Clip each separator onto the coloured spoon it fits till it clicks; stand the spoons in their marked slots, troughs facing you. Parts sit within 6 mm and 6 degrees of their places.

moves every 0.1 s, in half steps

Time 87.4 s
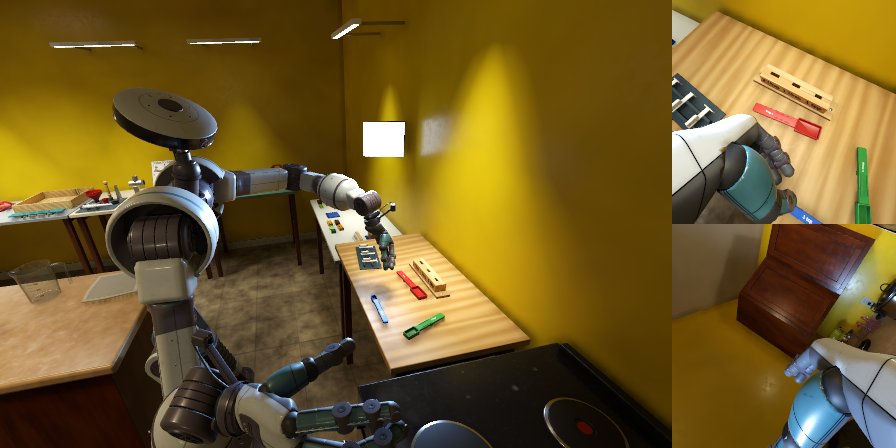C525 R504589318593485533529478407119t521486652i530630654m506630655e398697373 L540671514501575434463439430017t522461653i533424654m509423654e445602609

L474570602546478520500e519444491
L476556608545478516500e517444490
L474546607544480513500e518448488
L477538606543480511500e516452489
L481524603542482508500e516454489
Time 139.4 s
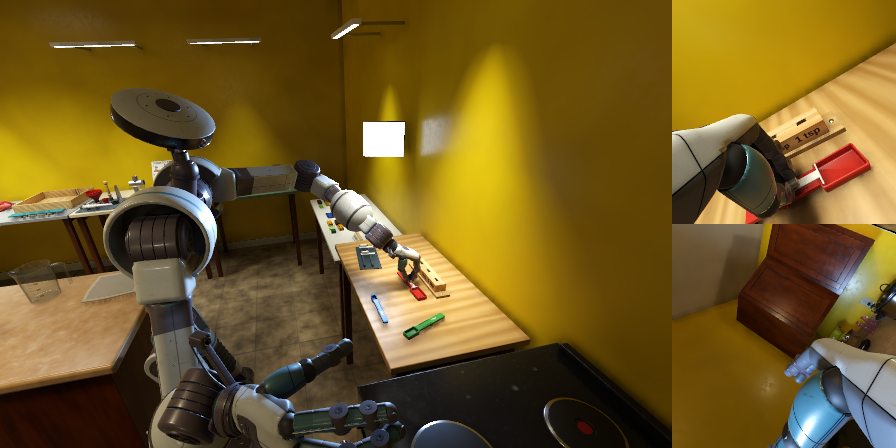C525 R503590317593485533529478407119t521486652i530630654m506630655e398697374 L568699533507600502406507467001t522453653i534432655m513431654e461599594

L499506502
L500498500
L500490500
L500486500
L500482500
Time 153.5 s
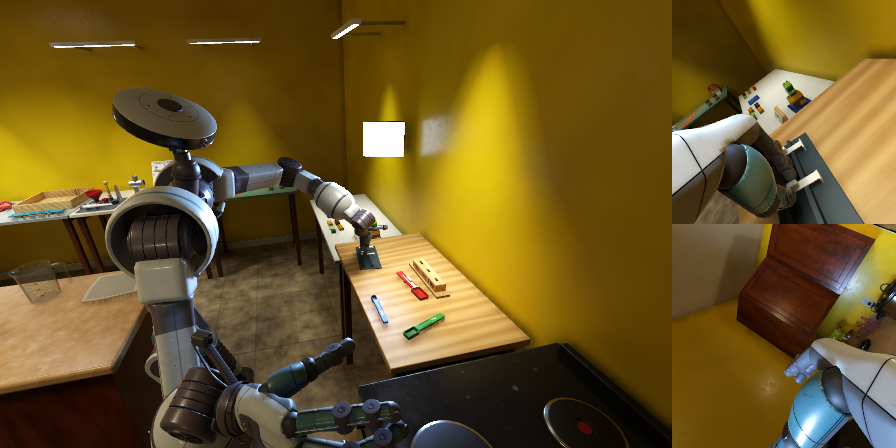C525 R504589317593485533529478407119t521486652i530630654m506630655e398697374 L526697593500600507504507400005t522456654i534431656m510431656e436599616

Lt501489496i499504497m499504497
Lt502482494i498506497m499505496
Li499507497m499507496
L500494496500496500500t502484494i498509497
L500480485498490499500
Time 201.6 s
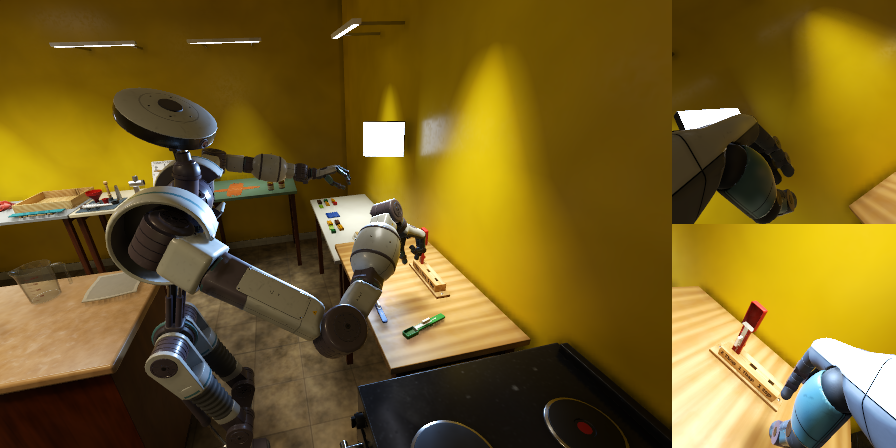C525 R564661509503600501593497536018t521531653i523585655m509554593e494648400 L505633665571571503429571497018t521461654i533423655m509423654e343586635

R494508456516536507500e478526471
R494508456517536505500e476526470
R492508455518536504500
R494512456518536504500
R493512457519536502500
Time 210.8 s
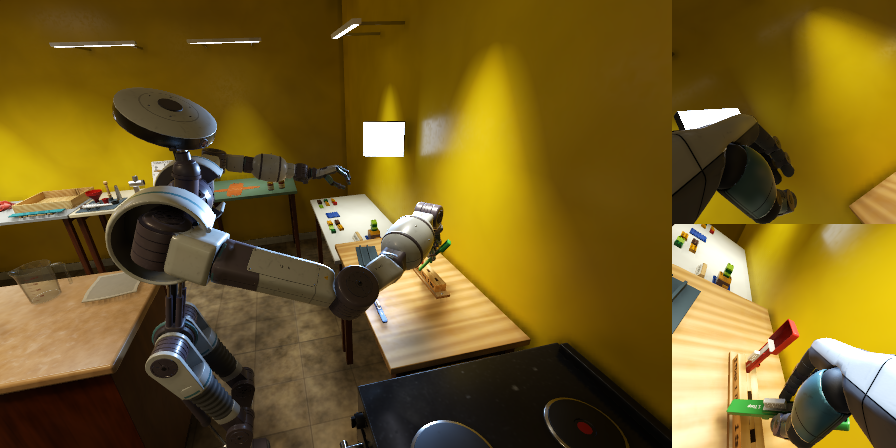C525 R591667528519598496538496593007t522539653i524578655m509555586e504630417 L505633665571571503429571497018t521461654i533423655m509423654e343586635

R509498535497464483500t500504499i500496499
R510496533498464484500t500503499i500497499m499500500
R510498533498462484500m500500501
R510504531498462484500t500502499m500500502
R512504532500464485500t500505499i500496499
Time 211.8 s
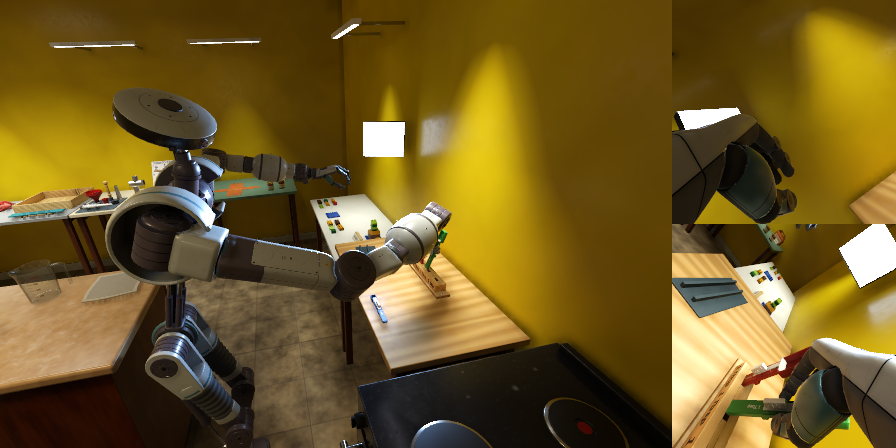C525 R596669542540591511485495599007t522539653i524578655m509555582e504627432 L505633665571571503429571497018t521461654i533423655m509423654e344586635

Rt500503499i500496499m500501498
R500500500500500500500m500500501
Rm500500503
R500500500500498500500m500500504
R501504498500496500500
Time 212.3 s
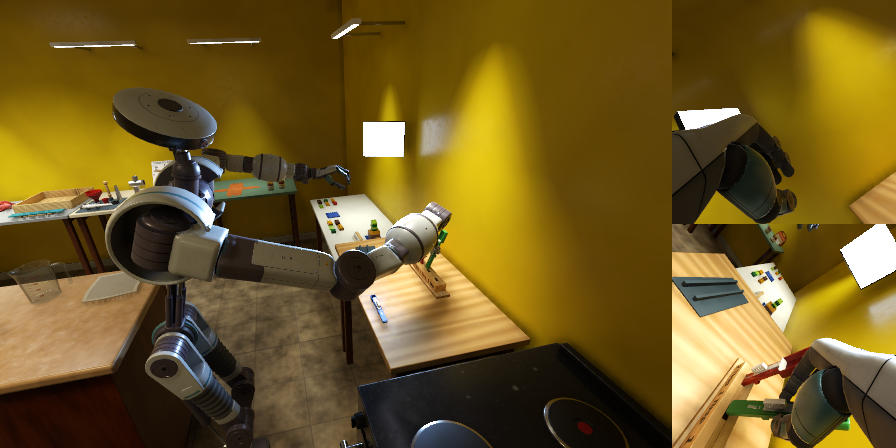C525 R596669542540591511484495599008t522538653i524578655m509555583e504627433 L505633665571571503429571497018t521461654i533423655m509423654e344586635

R503508499500494500500
R504510500498494499500
R508510501
R508510501
R508510501
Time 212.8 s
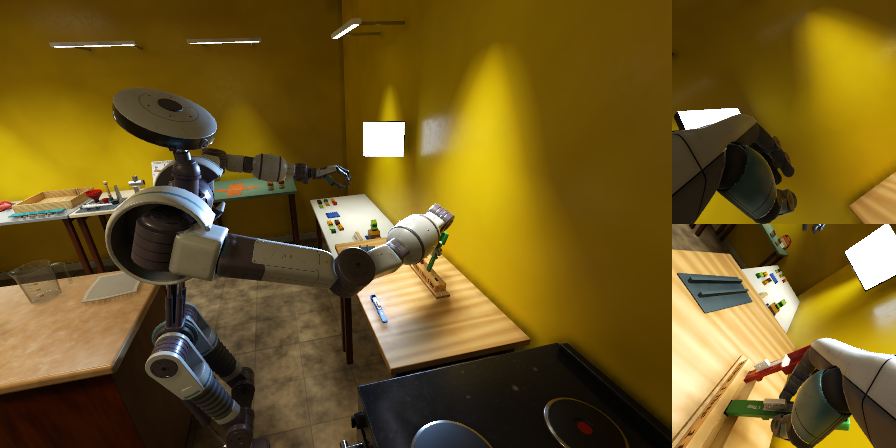C525 R598672542540591512481496598008t522538653i524578655m509555584e503626435 L505633665571571503429571497018t521461654i533423655m509423654e344586635

R506508501
R505506502
R500508500501500498500
R492508499502500495500
R483506495504500486500
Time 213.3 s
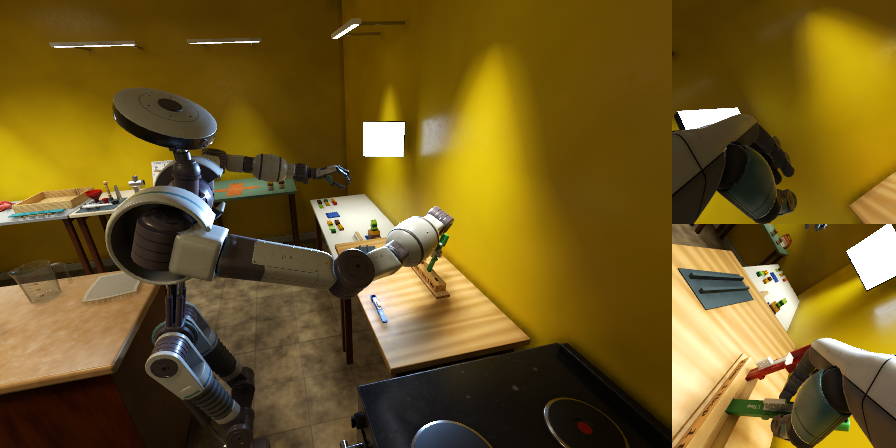C525 R598673542542590513480495598008t522538653i524578655m509555584e503627435 L505633665571571503429571497018t521461654i533423655m509423654e344586635

R478504495504500480500e496536439
R483502495503500484500
hold
hold
hold
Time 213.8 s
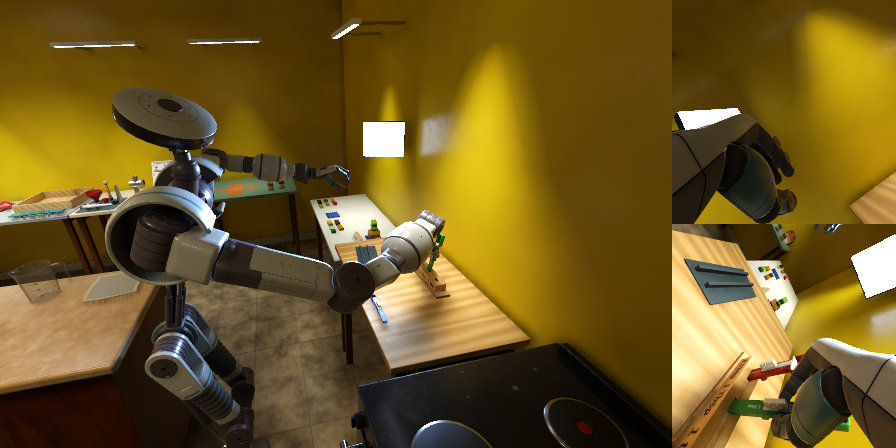C525 R596673542550586514480496598008t522538653i524578655m509555584e502632427 L505633665571571503429571497018t521461654i533423655m509423654e343586634

hold
hold
hold
R499500497
hold
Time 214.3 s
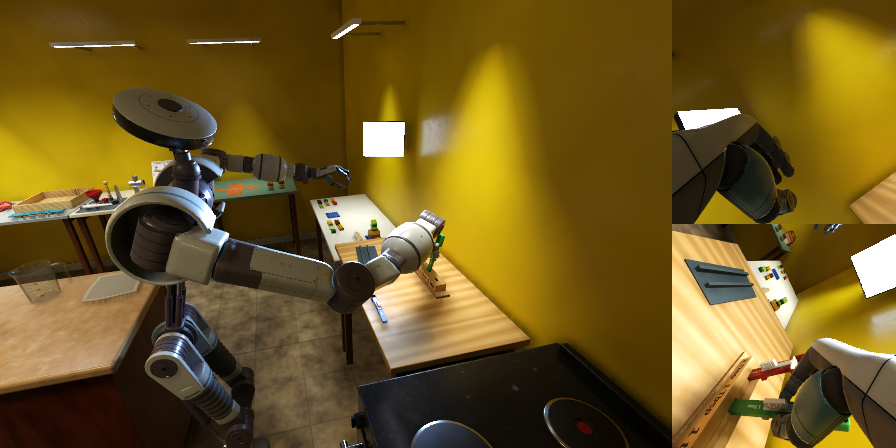C525 R596673541550586514480496598008t522538653i524578655m509555584e502632426 L505633665571571503429571497018t521461654i533423655m509423654e344586635

hold
hold
R486506498502500486500
R471514496506502472500
R464526493508500468500
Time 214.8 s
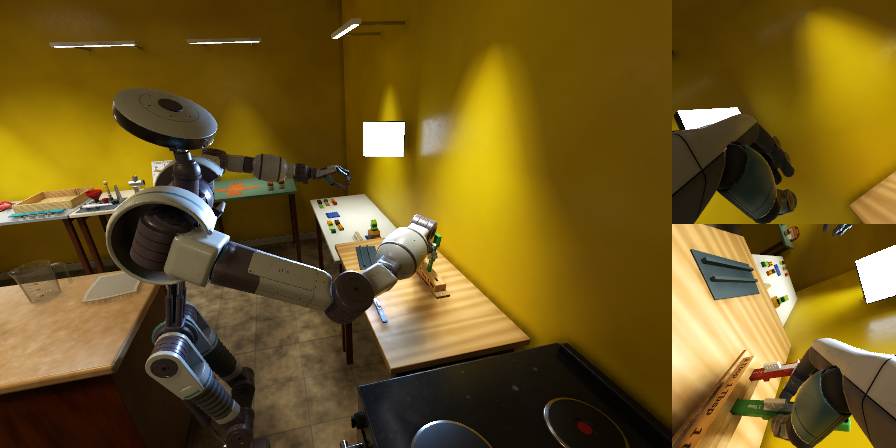C525 R593675541559579515481496598008t522538653i524578655m509555584e501636421 L505633665571571503429571497018t521461654i533423655m509423654e344586635

R472528494508500473500
R484526497504500482500
R493524501501500492500t500503499i500497499
R497516501t500501500i500499500
R500510500t500499500i500501500
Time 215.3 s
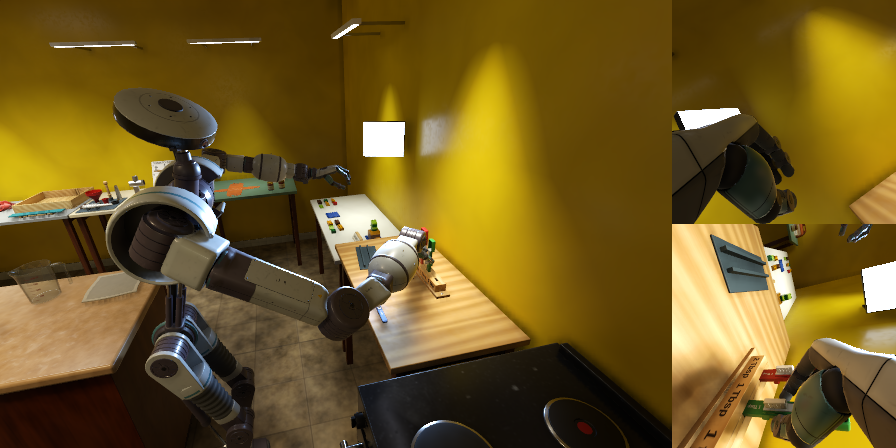C525 R590680541568572517480496598009t521538653i523578655m509555584e497644414 L505633665571571503429571497018t521461654i533423655m509423654e343586635

hold
Rt500499500i500501500
Rt500499500i500501500
Rt500497500i499503500
Rt500494500i499506500m500500502
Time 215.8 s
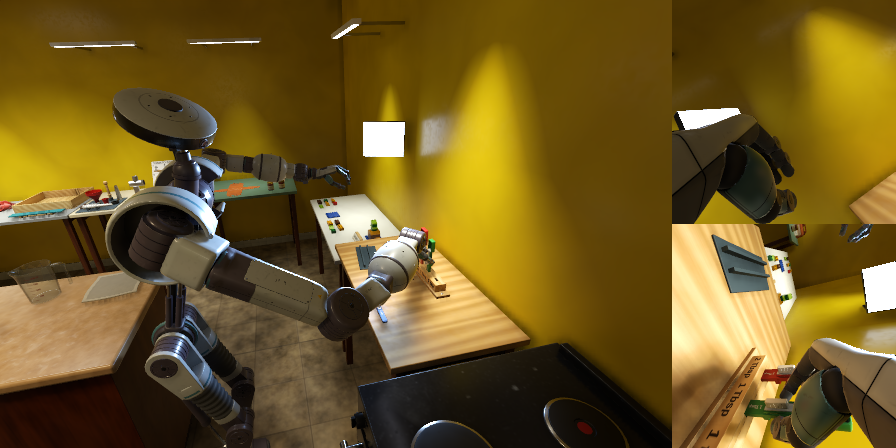C525 R590680540567572517480496598013t521535653i523581655m509555585e497645414 L505633665571571503429571497018t521461654i533423655m509423654e344586635

Rm500500503
R500500500
R499500502m500500503
hold
Rm499500503
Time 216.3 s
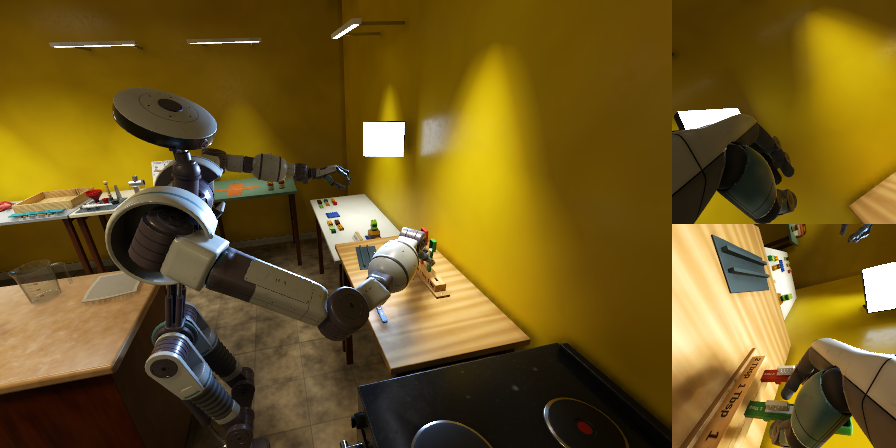C525 R590680541567572517480496598019t521531653i522586655m509555589e497645415 L505633665571571503429571497018t521461654i533423655m509423654e344586635

Rm499500503
hold
Rm500500502
Rm500500502 Lt500501500i500498501m500501500
Lt500512502i499485503m499508495
Lt500531503i498466503m498522472
Lt501541500i494458499m499523450
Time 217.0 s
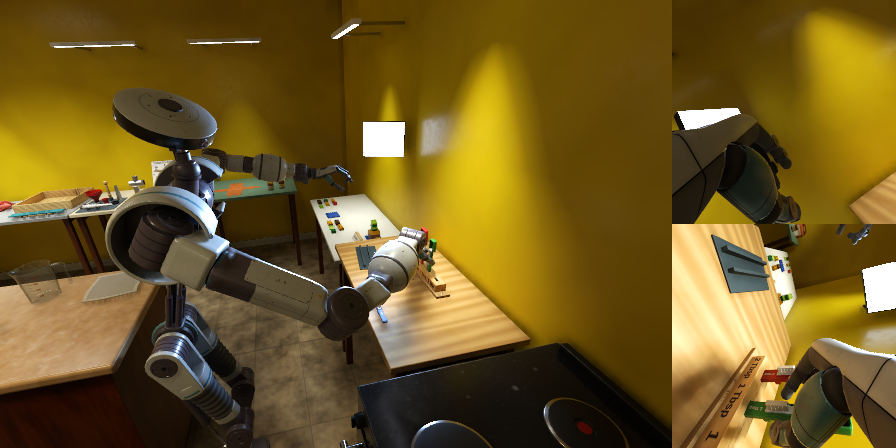C525 R590680541567572517480496598019t521531653i523586655m508555593e497645415 L505633665571571503429571497042t521481657i532398659m507440636e343586635

Lt501540496i491464495m500512451
Li491480494m501502473
Li494492497m501500491
Lm501499494
hold
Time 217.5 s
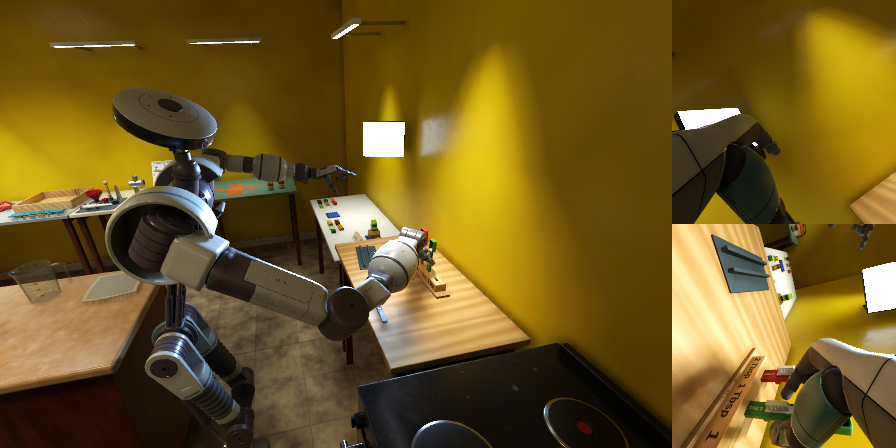C525 R590680541567572517480496598019t521531653i523586655m508555593e497645415 L505633665571571503429571497084t522514652i522371653m508446594e343586635

Lt500496501i500501500m500499497
R495490498 L501498487497500501500t500492501i500505501
R484476491503500499500 L504494471497500503500t500489501i500508501
R471454476504504500500 L510498443493502506500t499489500i499509501
R458440457507508503500 L512506418487502510500t499490500i499510500
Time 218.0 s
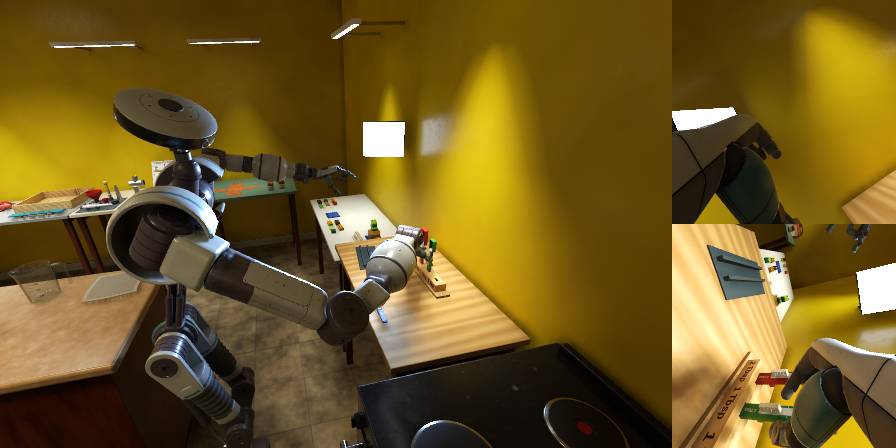C525 R586674538568571517482494598019t521531653i523586655m508555593e496645410 L507633657569573500427569494067t521500653i521381654m508446593e343586634

R454430440514512504500 L515516397484502512500t500490500i500510500
R456432426517514505500 L516522391484502512500t500489500i500510500
R459440414521518507500 L518528390484502512500t500489500i500510500
R464444409523520508500 L519530393484502512500t500489500i500511500
R468452405525522509500 L517532394484502512500t500490500i500511500
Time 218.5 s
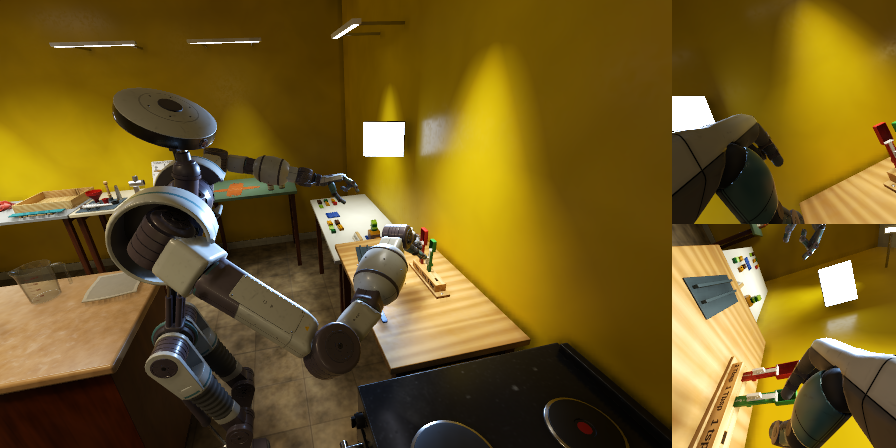C525 R575658518567572519497477597019t521531653i523586655m508555593e490651389 L510639630560579488420559486042t521484653i521398654m508446593e346586635

R470454401525524509500 L515534393484502512500t500490500i500511500
R470458399525526509500 L515534393484502512500t500491500i501511500
R473460398527526508500 L517536392484504512500t500491500i501511500
R476464395527526508500 L518536394484504512500t500491500i501510500
R479466394527526508500 L518536394484502512500t500493500i500504500
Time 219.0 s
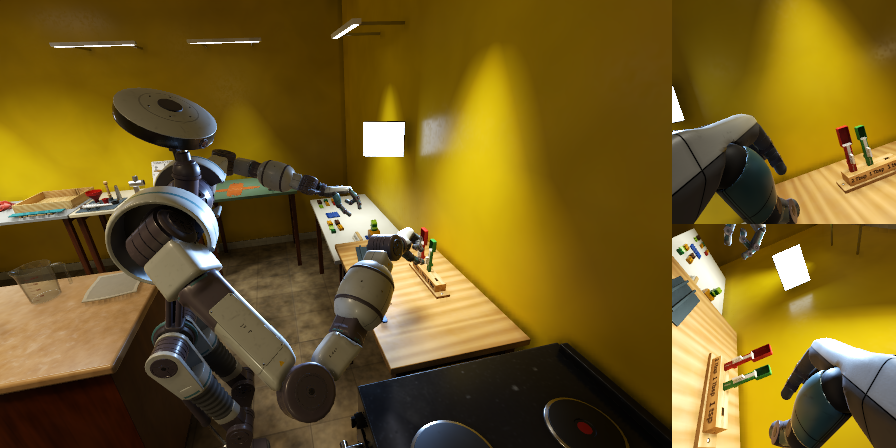C525 R568649495566572521518458589019t521531653i523586655m508555593e475660370 L514647605552582477415549480022t521472653i522413655m508446593e355588636

R480468393526526510500 L517536394484502512500t500497500i500504500
R482472393526526510500 L517536394484502512500t500501500i500501500
R482472393527528508500 L516538395484502512500t501497499i501506499m500500499
R483474396527528508500 L518538396484502512500t500499500i500501500m500499500
R483476396529528509500 L518540396484502512500t500496499i500503499m500500499
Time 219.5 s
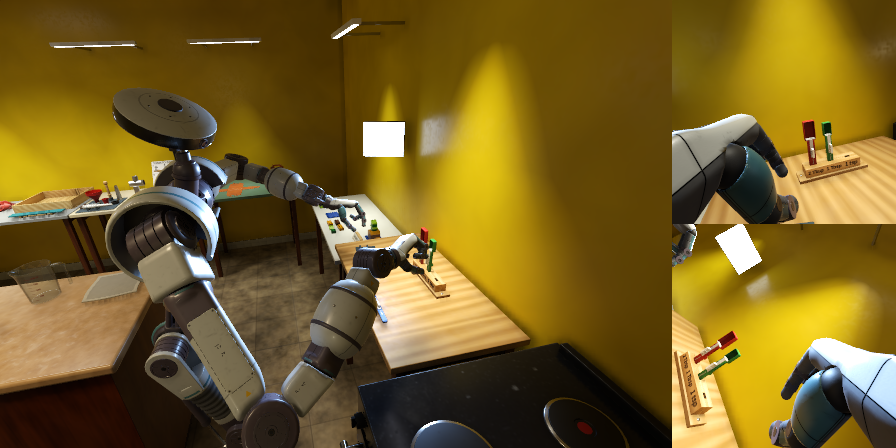C525 R563640466565572524542439568019t521531653i523586655m508555593e457668356 L518657575542583463410535475015t521467653i523418654m508445592e368594637

R485478395528526510500 L518540396484502511500t501491498i501508498m500500497
R485480395526528510500 L518540396484502511500t500499500i500500501m500500501e569532493
R485478395527528508500 L518540396484502511500t500496500i500503500m500500499
R486482398527528508500 L518540396485502513500t499505501i499494501m500500502
R489484401525526509500 L515546397485502513500
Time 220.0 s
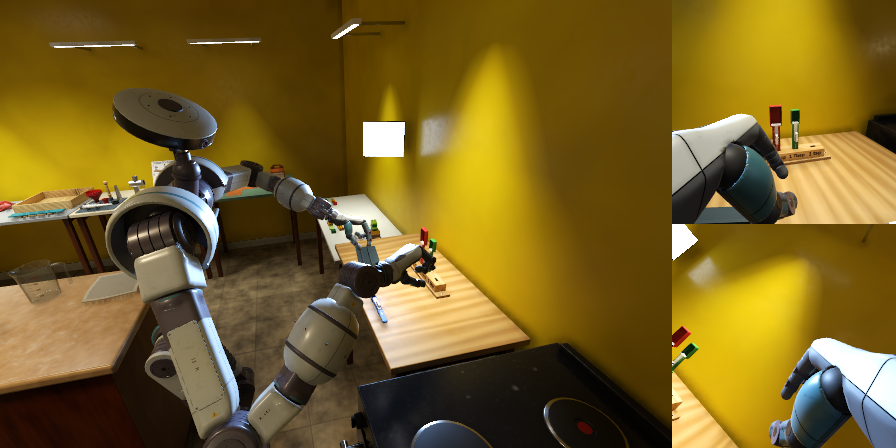C525 R559635440566571526559430540019t521531653i523586655m508555593e438675349 L522668548533581451406521472011t521464653i523419654m508446592e386604635

R493488418521522507500 L517544398484502511500
R496494439515516505500 L517546398484502511500e573548473
R498498464509510504500 L519546399484502511500e575548470
L519548399486502511500e572550466
R502502496500502500500 L518554401486502511500e568558460
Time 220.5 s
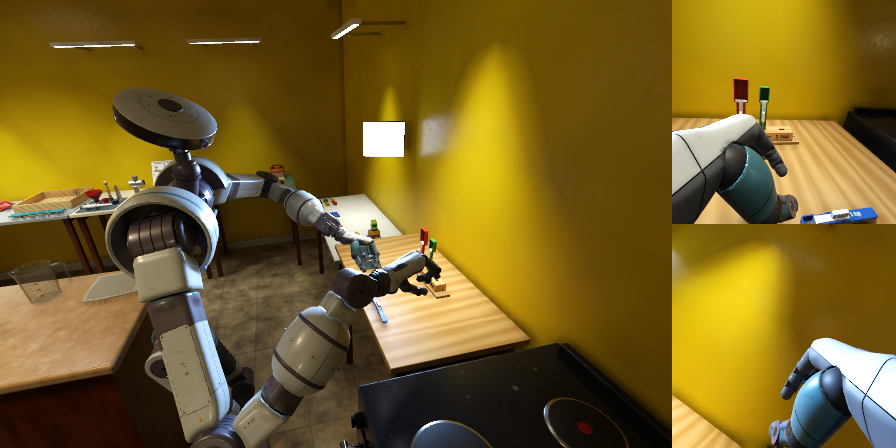C525 R558633429566571527565429527019t521531653i523586655m508555593e431678349 L525680522524576440404508472015t521467653i523417654m508446593e405616628

L518550401485502509500e565558457
L515556406487500510500e560560454
L513558412488500508500e553560454
L511552431490500507500e540554459
L508542453e525542469
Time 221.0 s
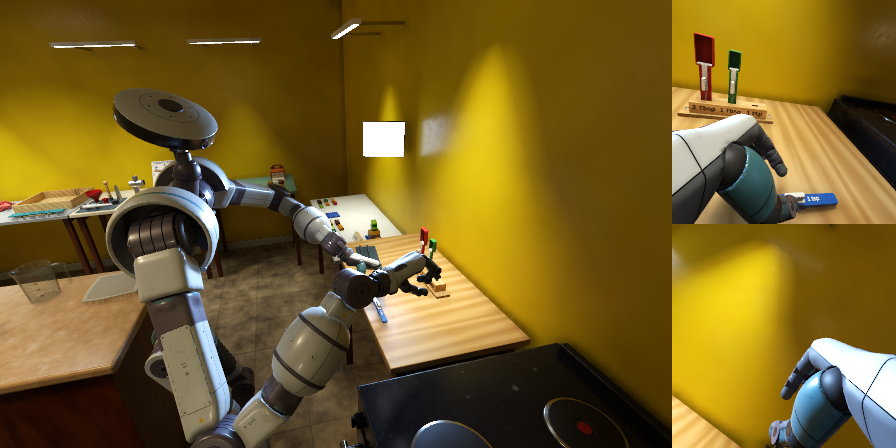C525 R558633429566570526565429527019t521531653i523586655m508555593e431679349 L529693500518571432404498473015t521467653i523417654m508446593e419631616

L506526476497500501500
hold
hold
hold
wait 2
L501504498
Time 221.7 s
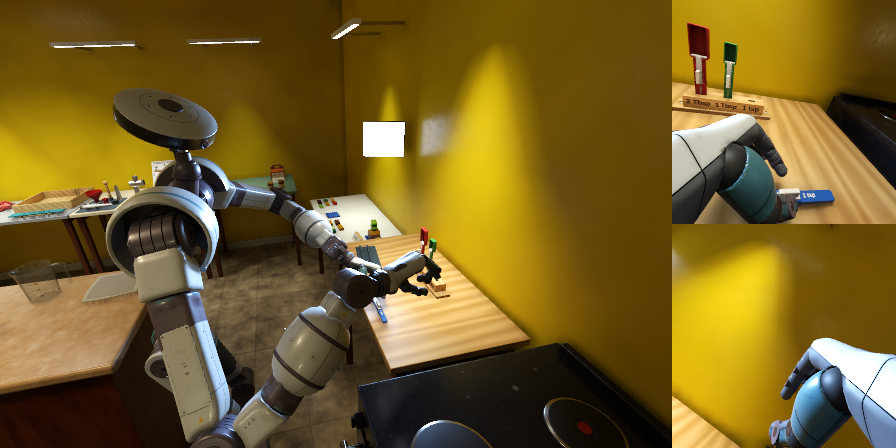C525 R558633429566570527565429527019t521531653i523586655m508555593e431679349 L529695498518571431404498473015t521467653i523417654m508446593e420634614

L500516496500502500500
L500532491500506500500
L501540487
L504538486t500499500
R500500500 L503526488t500496500i500503500
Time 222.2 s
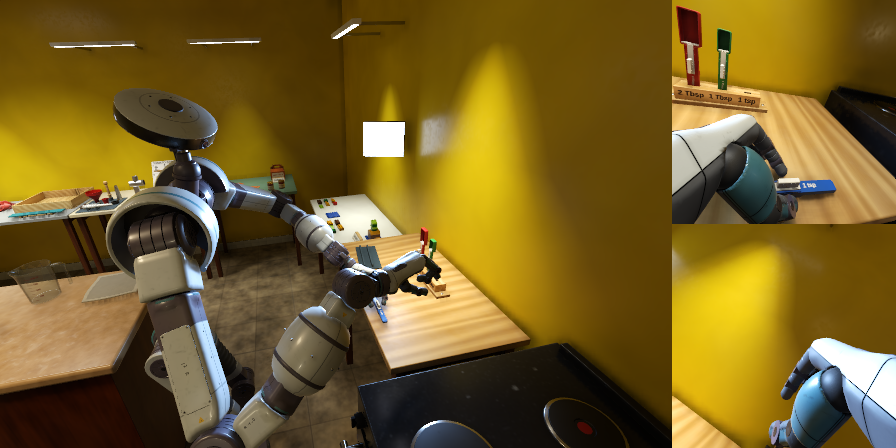C525 R558633429566570527565429527019t521531653i523586655m508555593e431679349 L529702496516571431403498475015t521467653i523417654m508446593e421638612

L501514494
L501504498t500496500i500503500
Lt500497500i500504500
hold
Lt500497500i500504500
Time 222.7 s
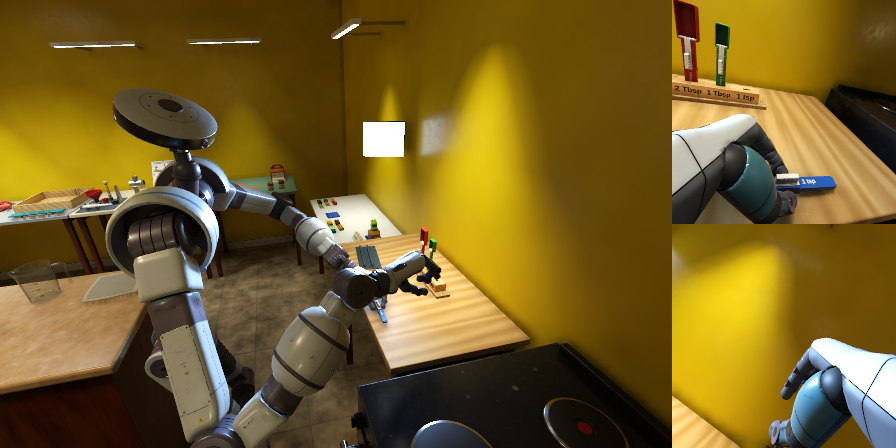C525 R558633429566570527565429527019t521531653i523586655m508555593e431679349 L530704495516571431403498475008t521462653i523422655m508446593e421640611

L500492500t500498500
L500482500t501487496i502513496m500500497
L500468500t502483495i503517495m500501496e508476508
L500462500t501489497i502511497
L500470500t501489497m500500496
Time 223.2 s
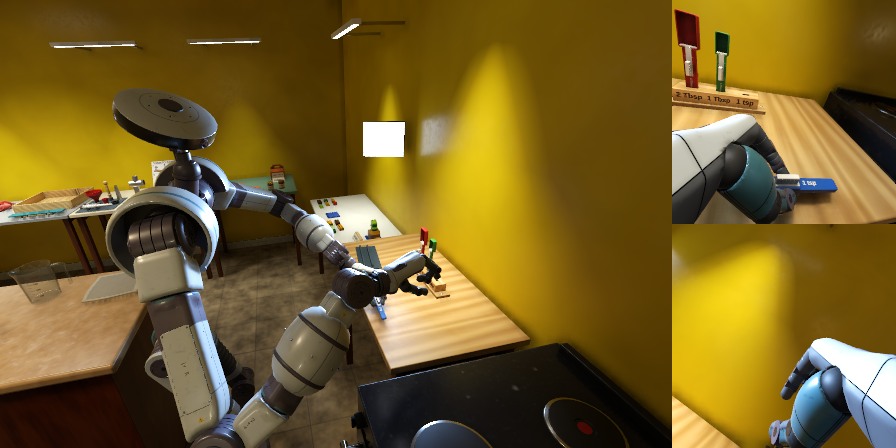C525 R558633429566570527565429527019t521531653i523586655m508555593e430678349 L530699495517571431403498475003t521459652i524425654m509446589e422636612

Lm500500496
Lt501490497i501510497m500500496
Li501509497m500500496
Lm500500496
L502488501502502501500t501491498m500500496
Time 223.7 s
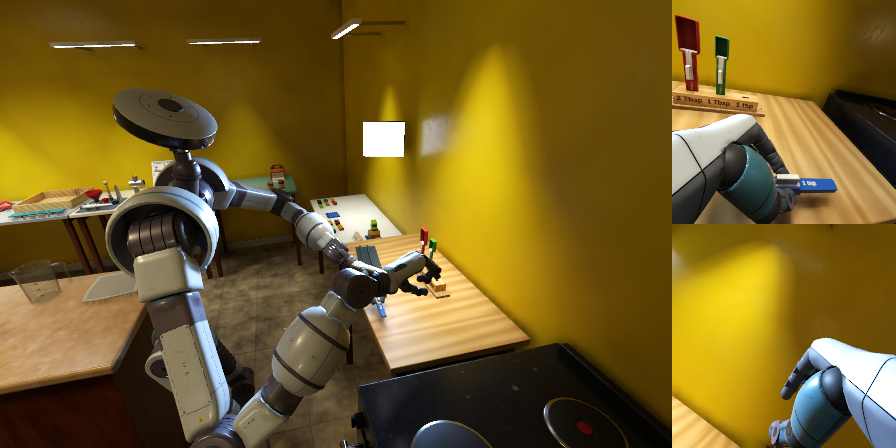C525 R558633429566570527565429527019t521531653i523586655m508555593e430678349 L530697495516571431403498475003t521459652i524425654m509446583e422635612

L507468503504504500500
L519448506511512500500t502489497i502511497m500499497e531446509
L533442510518520504500e548426506
L545442511525528502500t502487496i502512496m500498498e564404500
L549448513528530501500t502486496i502513496
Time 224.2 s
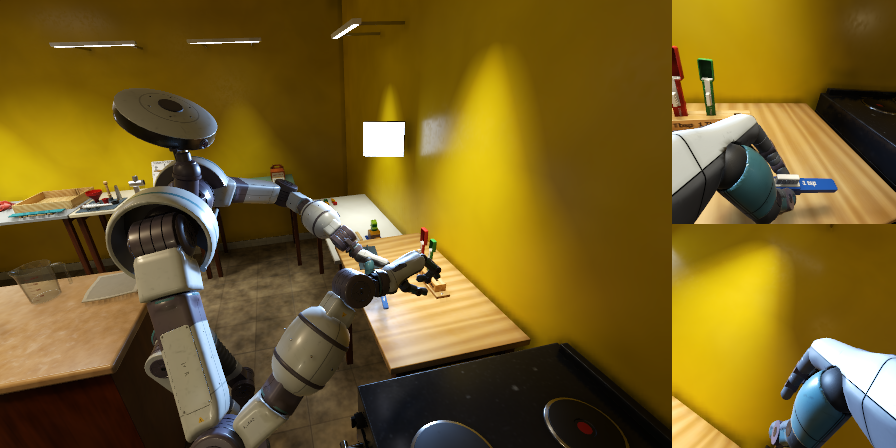C525 R558633429566570526565429527019t521531653i523586655m508555593e431679350 L535686497507578438401499487004t521459653i524425654m509445579e431621614

L548458515530530502500t502485496i502515496
L547464517529530500500i502515495
L548466515529530498500i502515495
L546470514528530495500t502488497i502512496
L546472514528530495500t502489497i501510497
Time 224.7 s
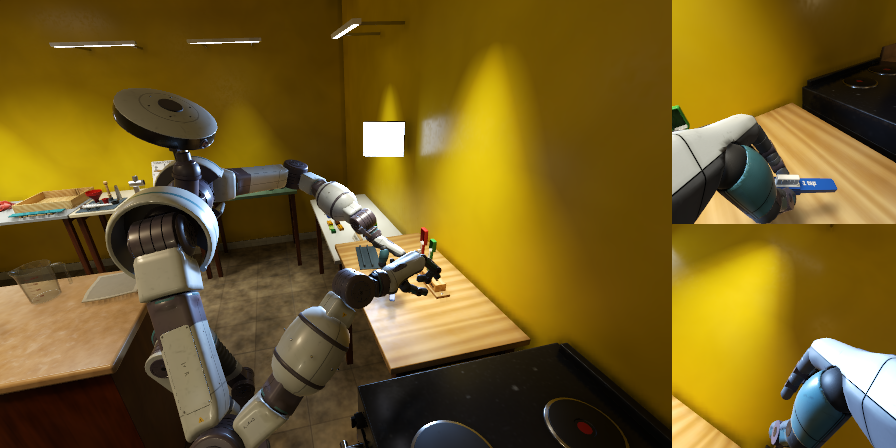C525 R558633429566570526565429527019t521531653i523586655m508555593e430679350 L546678502495591459401501514004t521459653i524425655m509444578e446598608

L546476514527532492500t502490497i501509497e542442469
L546478514528532491500t502491498i501508498e538450469
L544480515526530490500t502492498i501507498e534462469
L542482514527530488500e530472472
L544484515525530487500t501493498e527478475
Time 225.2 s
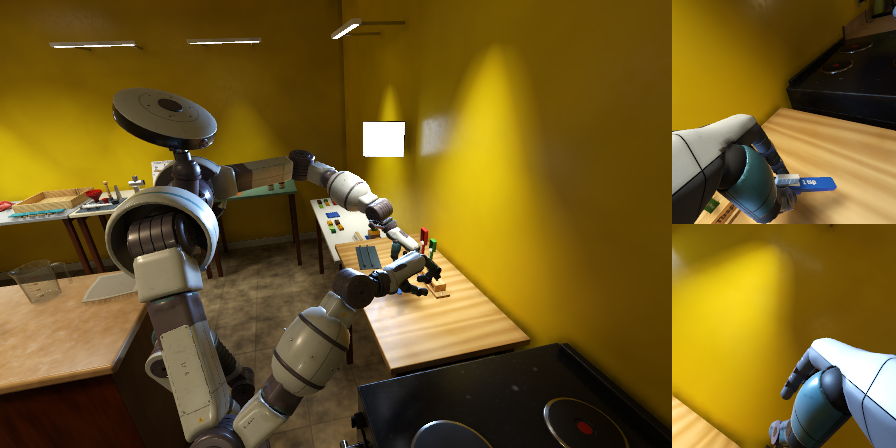C525 R558633429566570526565429527019t521531653i523586655m508555593e430678350 L558673506495598483408502540005t522459653i524424655m509444578e455587601

L542486514524530485500i501507498e524484476
L544486515523530484500t501494498e519486478
L542484514523530482500
L539490515522530481500
L539492515520530480500t501491498i501509498
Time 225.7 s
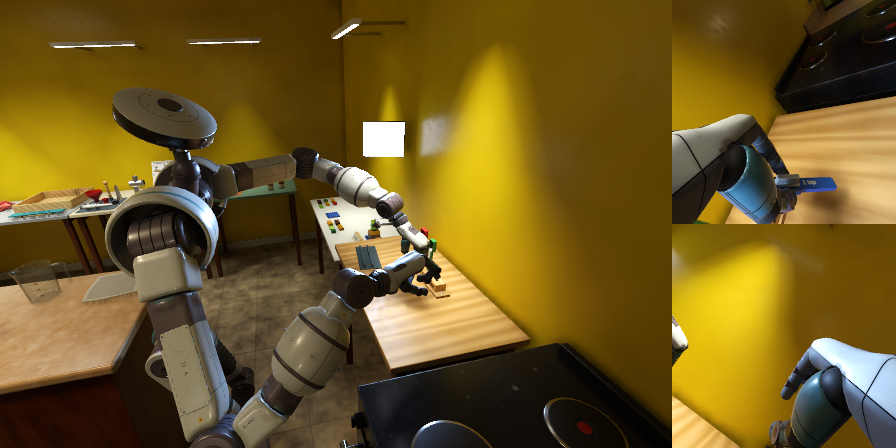C525 R558633429566570526565429527019t521531653i523586655m508555593e430678349 L569670511507600503423503564005t522459653i524424655m509444578e460584595

L540492518521528478500t501489497i502510497
L540492518519528478500i502511497
L540494518517530477500t501490497i502510497
L539494520515530476500t501491497i501509497e504510495
L539496520515530476500t501491498i501508498
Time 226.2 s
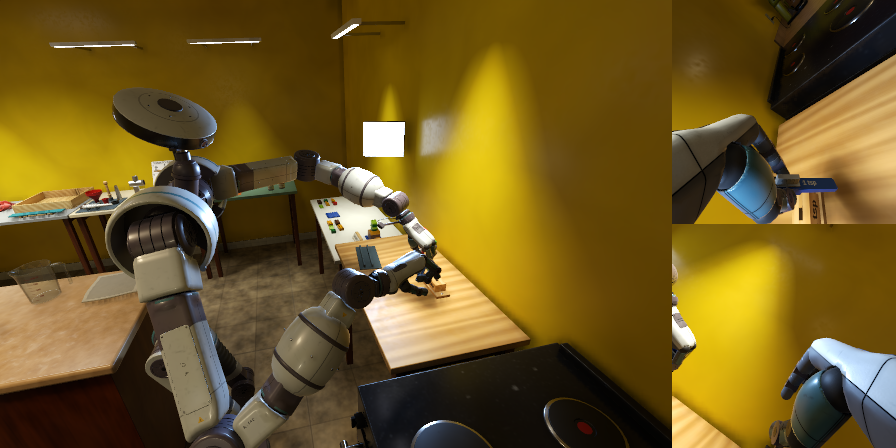C525 R558633429566570527565429527019t521531653i523586655m508555593e430678349 L580668516528595514443505582004t522459653i524425655m509444578e462587593

L539496520514530473500t501492498
L539502520511530474500t501490497i501509497
L539504522510530474500t501491498
L539504520510528474500t501492498i501508497
L533510519508524477500
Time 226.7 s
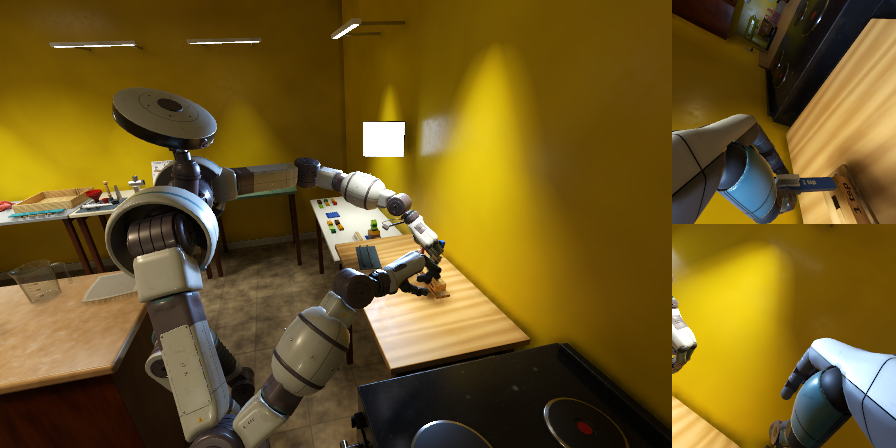C525 R558633429566570527565429527019t521531653i523586655m508555593e430678349 L591668521552585512468506594005t522459653i524425654m509444578e461596593

L525514513505518483500t501489497i501510497
L514512508503512488500t501487496i502512496
L505506502t501486496i502513496
hold
Lt502486496i502514496
